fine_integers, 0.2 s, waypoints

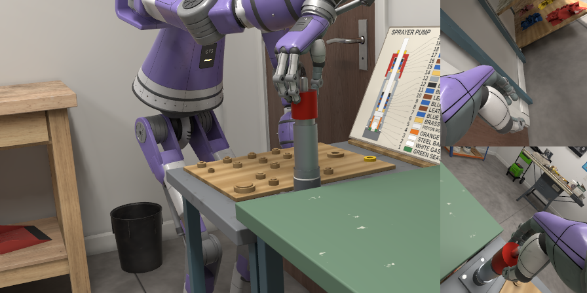R 648 -247 975, 0 -1 -100, 0 -100 1, 40, tips 13 18 124, 24 74 126, 6 73 125, -10 43 55. L 197 277 435, 0 0 -100, -100 1 0, 34, tips 15 -22 124, 21 -72 125, 4 -71 126, -12 -72 122. Base. Camera 1365 -990 1121, -78 59 -22, 62 78 -7
64850,-24703,97550,31345,47,44,4016,1339,1832,12421,2357,7362,12565,602,7335,12530,-999,4278,5546,19689,27660,43477,-22146,22274,9,3423,1522,-2234,12443,2099,-7175,12534,413,-7139,12555,-1244,-7210,12164,0,0,0

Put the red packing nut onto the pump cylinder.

64904,-24769,97538,31368,-1816,-43,2523,1751,3629,12115,2253,6498,12418,597,6512,12303,-997,4282,5539,19710,27641,43463,-22144,22278,13,3442,1476,-2245,12487,2093,-7122,12537,415,-7153,12560,-1248,-7254,12167,-4,-3,-3
